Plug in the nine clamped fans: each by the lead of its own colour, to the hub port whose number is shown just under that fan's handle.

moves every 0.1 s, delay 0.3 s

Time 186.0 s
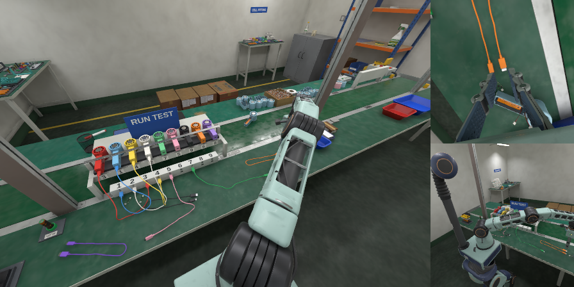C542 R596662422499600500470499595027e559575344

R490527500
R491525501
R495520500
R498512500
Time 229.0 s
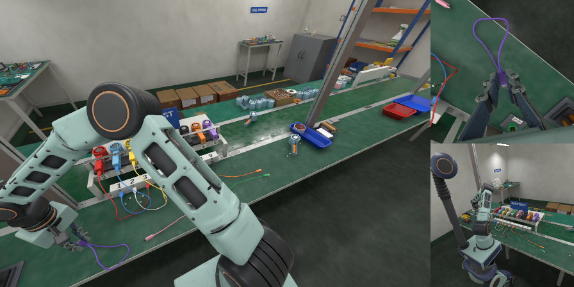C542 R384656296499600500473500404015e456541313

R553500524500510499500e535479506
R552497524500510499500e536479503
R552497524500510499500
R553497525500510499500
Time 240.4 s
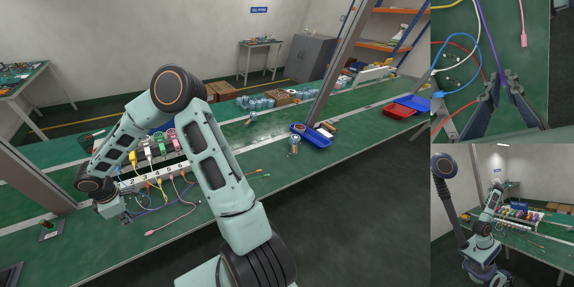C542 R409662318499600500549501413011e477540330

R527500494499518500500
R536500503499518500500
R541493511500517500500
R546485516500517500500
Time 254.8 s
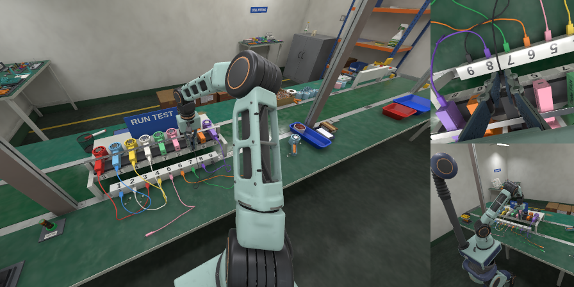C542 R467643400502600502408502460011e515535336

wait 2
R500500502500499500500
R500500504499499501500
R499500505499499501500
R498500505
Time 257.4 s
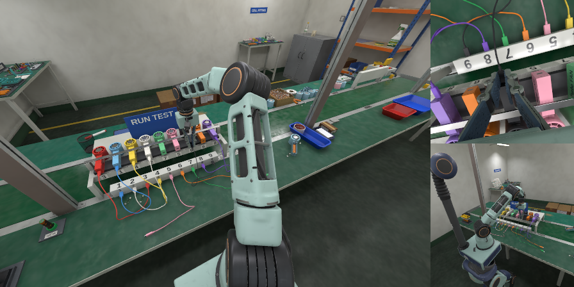C542 R465643405502600498409501459011e512542342

R501499503
R501495502
R501490501501499500500
R500482497501498500500
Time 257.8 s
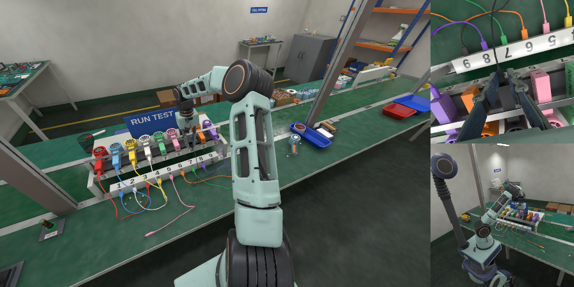C542 R464643405501600500409501459022e513540341

R498479490500496500500
R493482476500491500500
R487487464500486500500
R482494451500480500500
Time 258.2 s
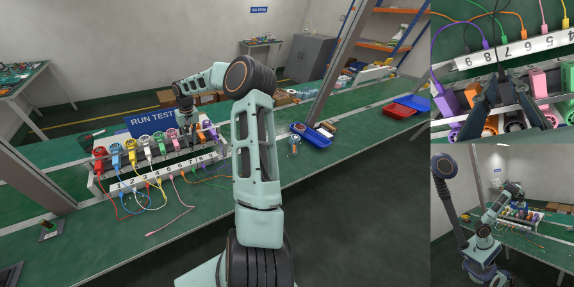C542 R464637404501600501410501457023e514538339

R478501443499476500500e502480480
R476504439499474500500e500484482
R475505437499473500500e497485482
R475505437499473500500e495488484
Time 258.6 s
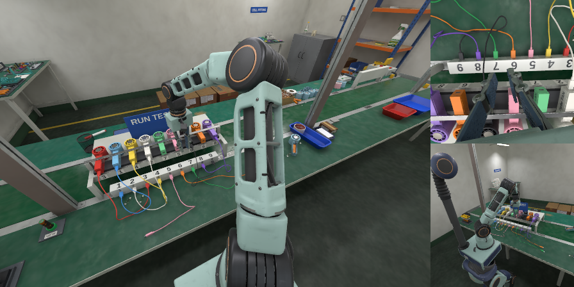C542 R458633387501600501423501436023e515529330

R475506437499473500500e493490486
R476507438499474500500e491493490
R475508438499473500500
R476514439499473500500
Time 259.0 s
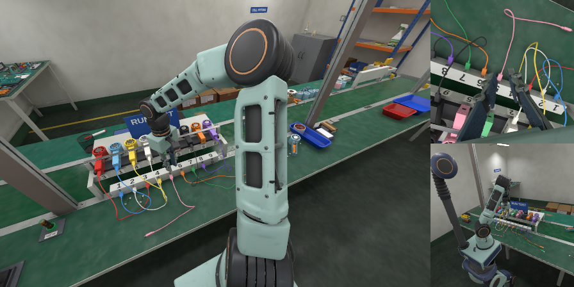C542 R447635360500600501455501411023e513522322

R477521444499474500500
R478531446498473501500
R480537450498474501500
R483537457499476500500e466519515
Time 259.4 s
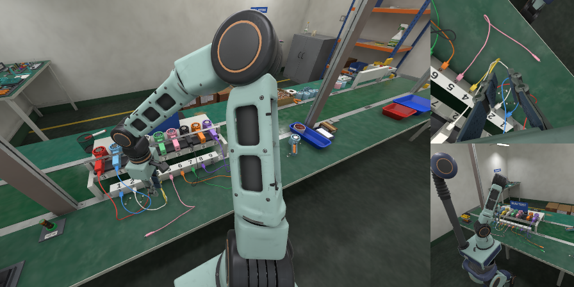C542 R437641333501600501493501400023e508520318

R486532464500480500500e468519512
R490524474500485500500
R494515484499491501500
R497507493499496501500
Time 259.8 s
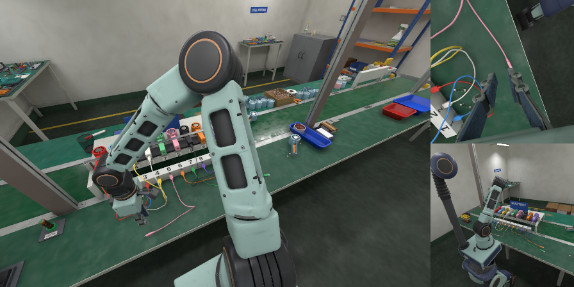C542 R428656313501600500531500405023e494526323

hold
hold
R502504501500500500497
R504509503500499500500
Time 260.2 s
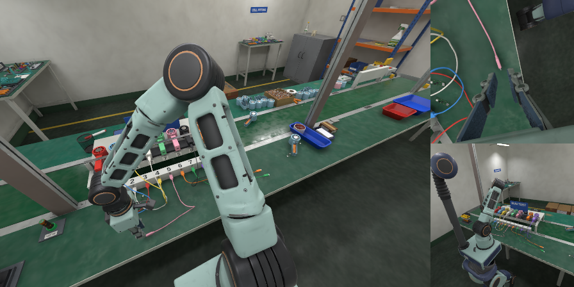C542 R426661307500600500542500409023e486530325

R506517505500497500500
R507522507500497500500
R507523506500497500500
R506521505
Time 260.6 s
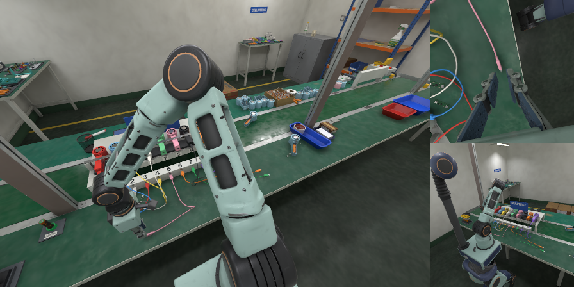C542 R427664308500600500543500410020e486531326

R504516503
R501511501501499500500
R500507500
R500504500
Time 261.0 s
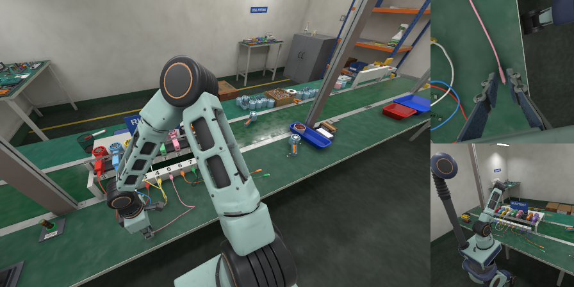C542 R430674310500600500546499411020e483536329

hold
hold
R500500500500500500479
hold
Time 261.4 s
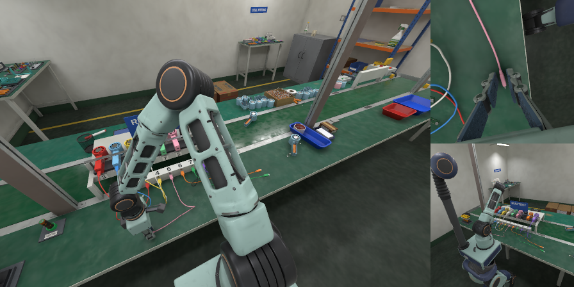C542 R430676310500600500547500412020e480537330

hold
hold
hold
hold
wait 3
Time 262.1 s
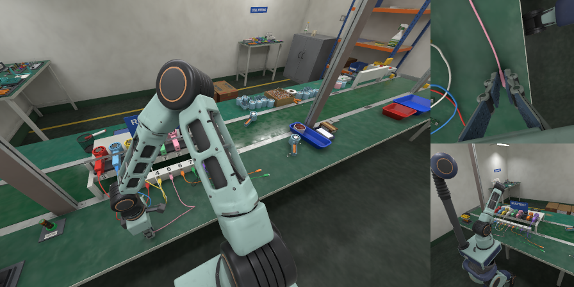C542 R430676310500600500547500412007e480537330

hold
R500497500
R499493500
R495490498
R489490494
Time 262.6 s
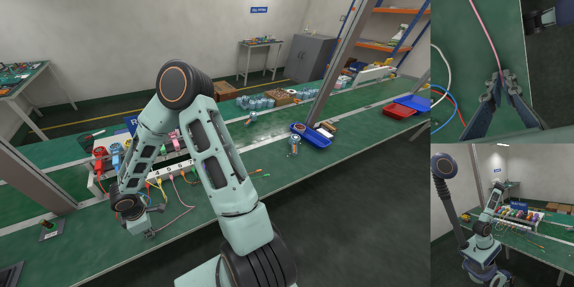C542 R430676310500600500547500412006e480537330

R480493489e491504499
R473497485500501500500
R469500484
R467500483
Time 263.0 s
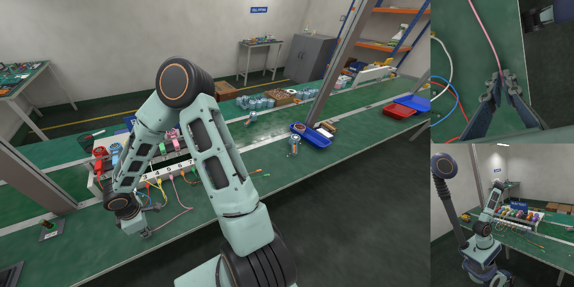C542 R426672309500600500547500412006e481536328

R469500483
R468500482
R467500482
R468500483499501501500e478515494
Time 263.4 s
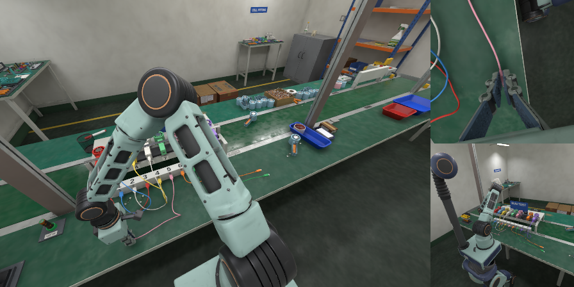C542 R413672302501600500546500411006e472540327

R471502485e481515495
R476503487e482513494
R484505491e487510495
R492507496
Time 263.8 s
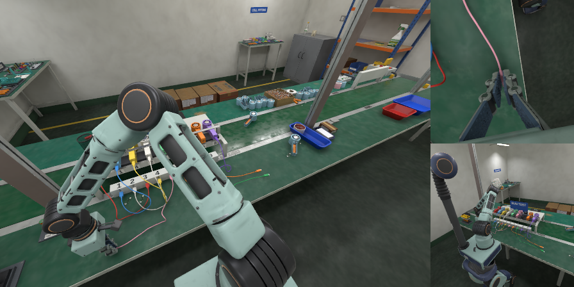C542 R399672294501600500545500411006e461546323

R497507499
R499505500500500500520
hold
hold
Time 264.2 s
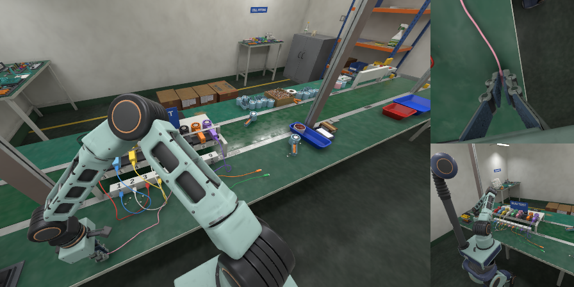C542 R393675291500600500545500411006e456550322

hold
hold
R500497500
R499493499500500500496
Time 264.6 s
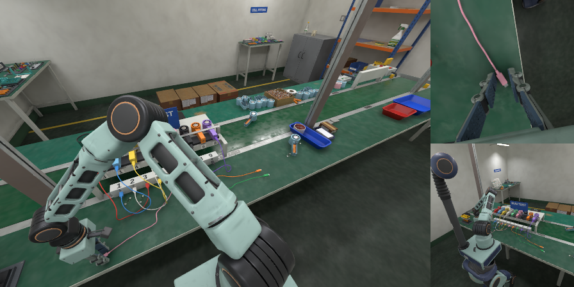C542 R393676291500600500545500411026e455551322

R498486499
R496481498
R495476497
R494476496
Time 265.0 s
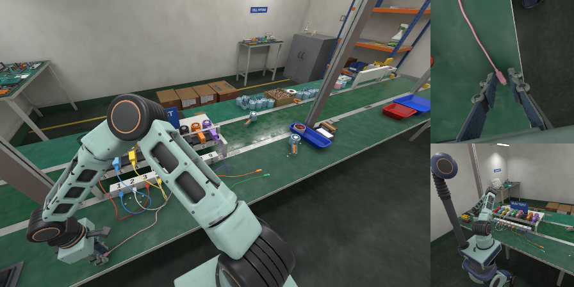C542 R393673291500600500545500411023e455550321

R494482497
R496489498
R498495499
hold
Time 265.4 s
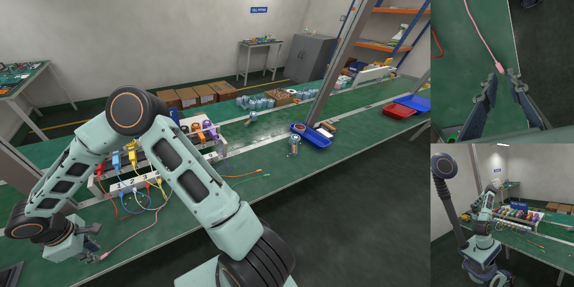C542 R391664290500600500545500411022e458546320

R500500500
hold
R500501500
R501504501500497500500
R502509503500494500500
R504517505500489500500e498511509
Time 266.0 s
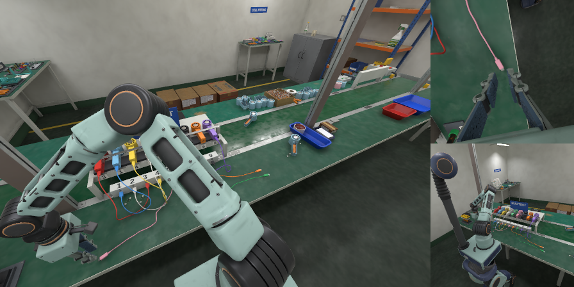C542 R390661289500600500545500411022e458545319

R506523506501486500500e497515510
R505523506500487500500
R504520504500490500500
R503516502500494500500
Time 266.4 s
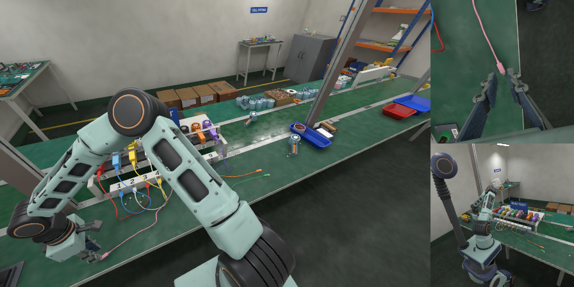C542 R391667291500600500556500417022e457548321

R501511500
R500507500500499500500
R500504501
hold
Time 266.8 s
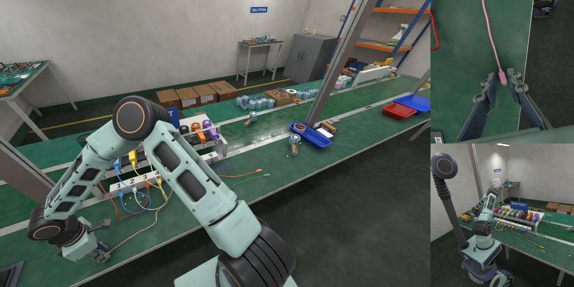C542 R393675292501600500566500425022e456553324

R500500500
R500500500500500500477
hold
hold
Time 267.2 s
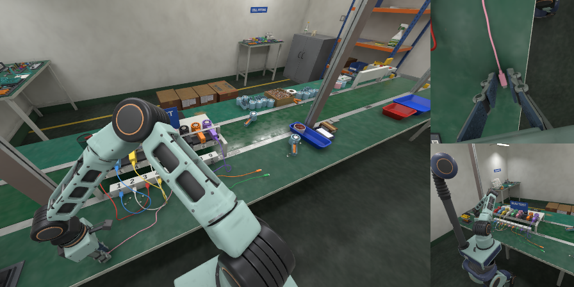C542 R393676292501600500567500425022e455554324

hold
hold
hold
hold
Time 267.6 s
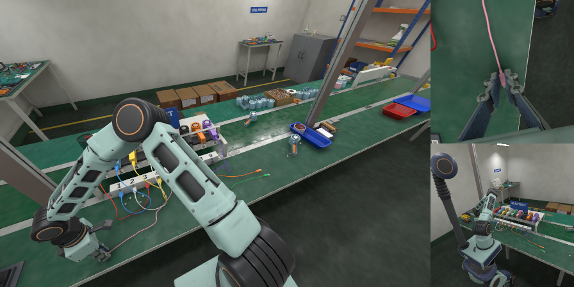C542 R393676292501600500567500425011e455554324

hold
R500497500
R501493500500501500500
R506488502500504500500
R514486505500507500500
R526485511500512500500
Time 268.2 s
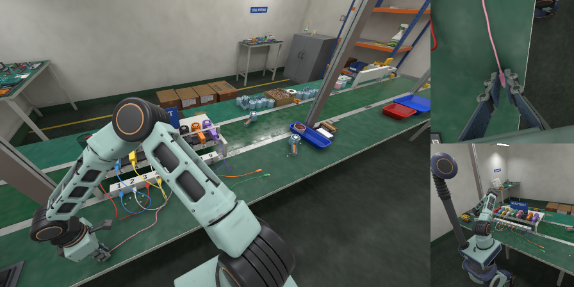C542 R393676292501600500567500425011e455554324

R537484517500517500500
R545485521499521500500e539470505
R550487524499523500500e543470504
R551486526499524500500e545470499
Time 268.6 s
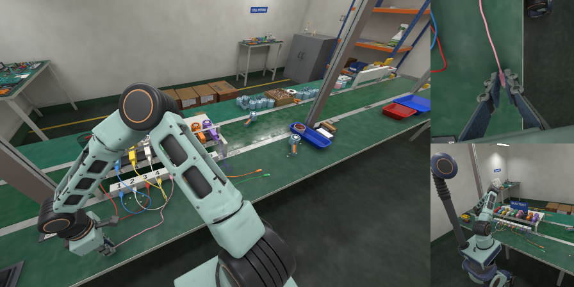C542 R401669296500600500555500417011e462546324

R549483527500524499500e546470494
R545479528500524499500
R544475531500525499500
R542472532500524500500
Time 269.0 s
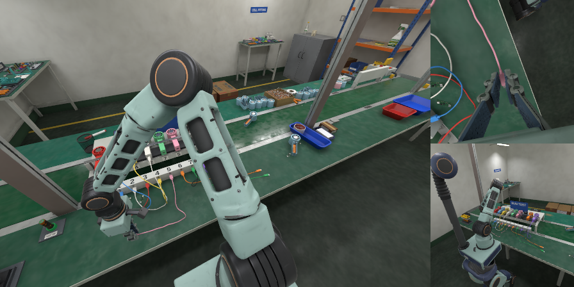C542 R422663306498600500524500403011e480532325

R540471533500524500500
R536471533499524499500e539482476
R534472536499524499500e533486477
R527476541500524500500e523491483
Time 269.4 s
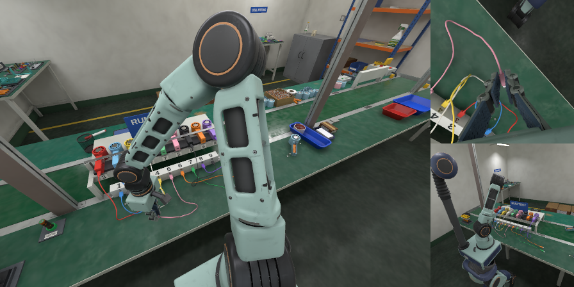C542 R441652319497600500487500401011e501520317

R519480546500524500500e514497493
R509485551500524500500e506504508
R502489555500524500500e501510519
R499492558501523500500e497513525
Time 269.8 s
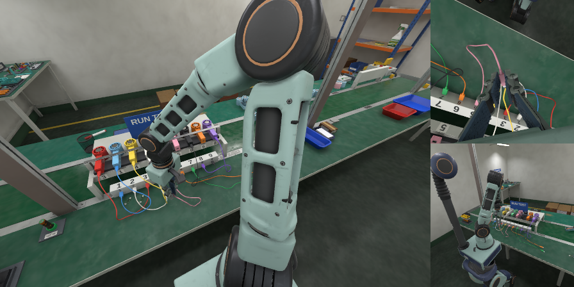C542 R455641336497600500452499412011e515513307

R498495560501524500500e495516528
R497500557501522500500e493518529
R495505554501520500500e491521529
R493510549502515500500e489523528
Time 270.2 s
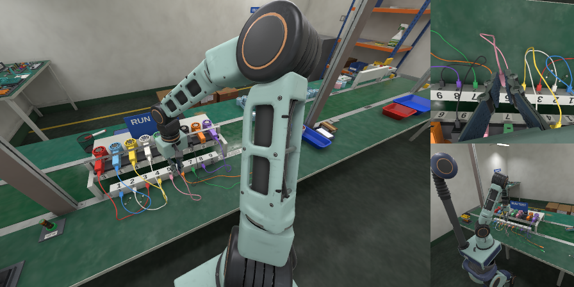C542 R456636360497600500424498435011e517517314

R492513544502509500500
R492512534501504500500
R493510525
R495506515501500500500
